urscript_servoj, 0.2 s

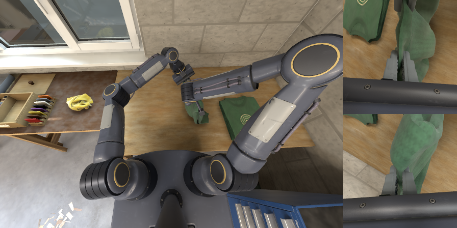R joints 1 32 31 124 -86 65 65, 445 -167 1022, 47 -36 -81, -26 82 -51, 7. L joints 6 91 88 63 -73 82 -110, 527 -142 1021, -18 -56 -81, -26 82 -51, 7. Torso joints 587. Base. Head -2 61. Camera 39 -4 1583, 48 -2 -88, -4 -100 0
servoj([0.0174, 0.5599, 0.5464, 2.1582, -1.5076, 1.1296, 1.1317]) # right
rq_move(238) # right
servoj([0.1019, 1.5819, 1.5412, 1.0998, -1.2758, 1.4342, -1.9285]) # left
rq_move(239) # left
set_torso([0.587])
set_base([0.000, 0.000, 0.0000])
set_head([-0.0423, 1.0636])

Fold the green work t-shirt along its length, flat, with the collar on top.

servoj([-0.0786, 0.7065, 0.5218, 2.1474, -1.5583, 1.2008, 1.2937]) # right
rq_move(241) # right
servoj([0.2272, 1.6279, 1.5467, 1.2206, -1.3127, 1.4163, -1.9574]) # left
rq_move(246) # left
set_base([0.000, 0.000, 0.0002])
set_head([-0.0440, 1.0632])
